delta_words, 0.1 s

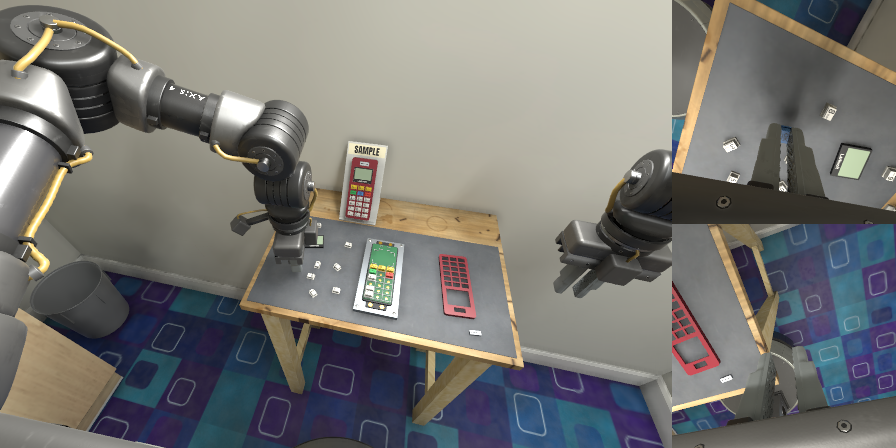R 379 430 259, 0 100 0, 96 0 -29, 18. L -78 507 360, 0 100 0, 3 0 100, 8. Base. Camera 541, 0 73 68, 100 0 0

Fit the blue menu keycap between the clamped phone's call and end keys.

R right 1 L right 40 up 16 near 4 cw 2 close 2 B500500500
